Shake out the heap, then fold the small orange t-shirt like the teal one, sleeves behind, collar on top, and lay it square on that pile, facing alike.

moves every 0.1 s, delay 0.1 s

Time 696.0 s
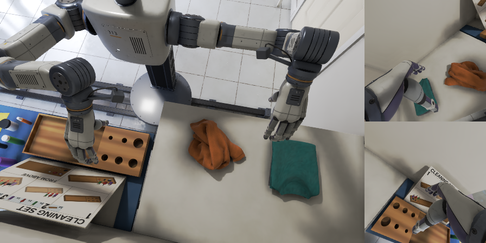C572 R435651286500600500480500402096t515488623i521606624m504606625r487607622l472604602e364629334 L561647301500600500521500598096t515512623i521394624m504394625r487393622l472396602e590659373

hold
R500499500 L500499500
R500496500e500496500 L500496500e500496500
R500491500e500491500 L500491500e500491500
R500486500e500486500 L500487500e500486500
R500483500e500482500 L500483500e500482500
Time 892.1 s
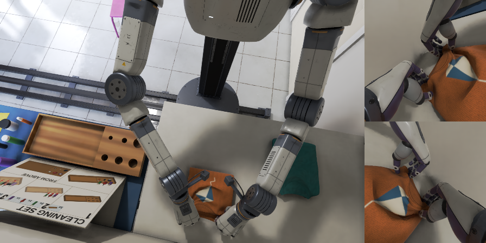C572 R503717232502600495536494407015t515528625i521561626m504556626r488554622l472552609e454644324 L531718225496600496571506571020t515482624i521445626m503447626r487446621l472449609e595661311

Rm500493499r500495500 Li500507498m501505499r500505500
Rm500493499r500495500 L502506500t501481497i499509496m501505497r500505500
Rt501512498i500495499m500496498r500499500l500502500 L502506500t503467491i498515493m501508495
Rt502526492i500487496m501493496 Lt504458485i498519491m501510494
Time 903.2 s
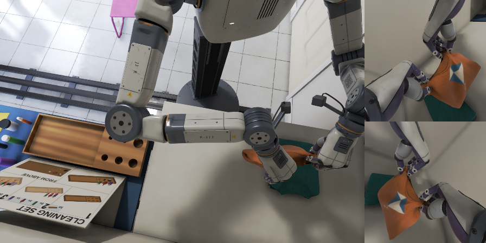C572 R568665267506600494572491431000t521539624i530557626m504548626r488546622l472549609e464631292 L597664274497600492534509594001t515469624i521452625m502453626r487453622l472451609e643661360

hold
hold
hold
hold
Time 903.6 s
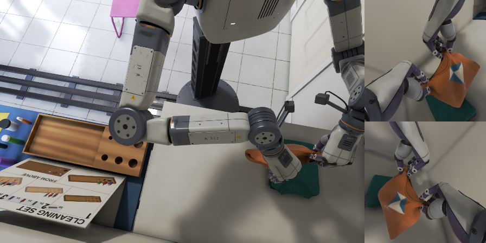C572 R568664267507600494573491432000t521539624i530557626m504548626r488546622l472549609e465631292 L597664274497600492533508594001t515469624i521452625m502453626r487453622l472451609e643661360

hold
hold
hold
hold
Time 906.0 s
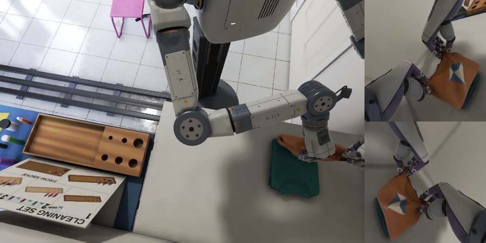C572 R598670280504600492541491409000t520539624i531556626m504548626r488546622l472549609e504640294 L627671276494600493566509574001t516468624i521452625m502453626r487453622l472451609e658653370

L500500500
hold
hold
hold
R500503500 L500503500
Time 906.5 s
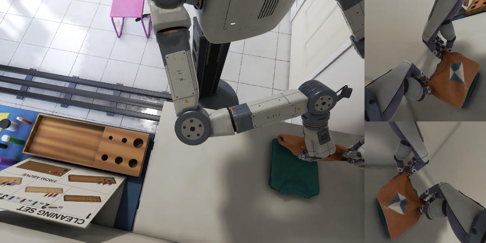C572 R598671280504600492541491409000t520539624i531556626m504548626r488546622l472549609e505640294 L627671276494600493566509574001t516468624i521452625m502453626r487453622l472451609e658653370

R501506499 L501506499
R501510498 L501510499
R501512498500501500500 L501512498
R500513498 L500514498
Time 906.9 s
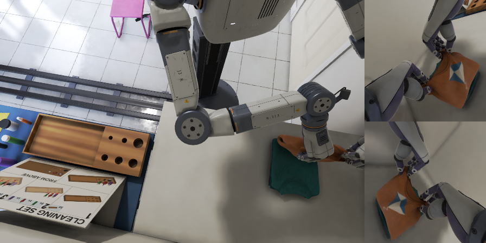C572 R598674280503600492541491409000t520539624i531556626m504548626r488546622l472549609e504641295 L628674275494600493566509574001t516468624i521452625m502453626r487453622l472451609e658654371

R500513497 L500513497
R498513495 L499513495
R497512492 L498512493
R496511490 L497511490
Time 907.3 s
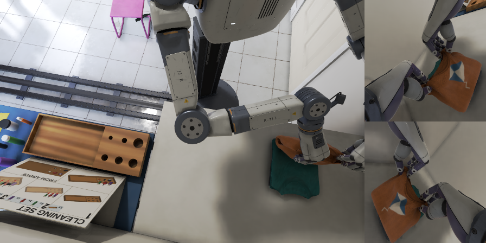C572 R598679278503600492540491409000t520539624i531556626m504548626r488546622l472549609e503643296 L627679273494600493566509574001t516468624i521452625m502453626r487453622l472451609e656655370

R496510489 L496510489
R496510488 L495509488
R495510487e493498498 L495510487500500499500
R495510488 L495510488
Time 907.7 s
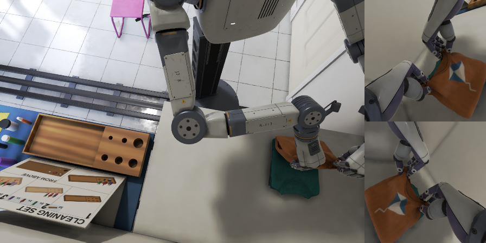C572 R596683273503600492540491409000t520539624i531556626m504548626r488546622l472549609e501643296 L625683269494600494566509574001t516468624i521452625m502453626r487453622l472451609e653656366

R495510489 L496511489
R495511490 L496511490
R496511491 L496512491
R496512492 L496512492
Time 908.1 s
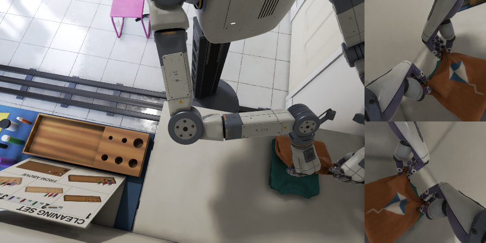C572 R595687269503600492540491409000t520539624i531556626m504548626r488546622l472549609e499644296 L624687265495600494566508574001t516468624i521452625m502453626r487453622l472451609e650657363

R496513492 L496512492500501500500
R496513493 L497513492
R496513493 L497513493
R496513494 L497513494
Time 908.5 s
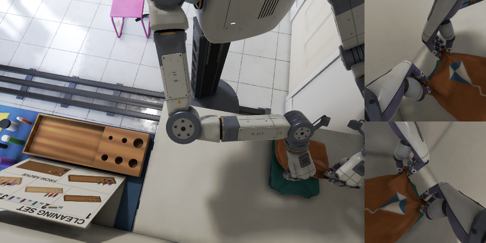C572 R593692266503600492540491409000t520539624i531556626m504548626r488546622l472549609e497645296 L622693262494600494567508574001t516468624i521452625m502453626r487453622l472451609e648658361

R497512495 L497511494
R498510496500501500500 L498509495
R498507497 L498507497
R499504499 L499505498
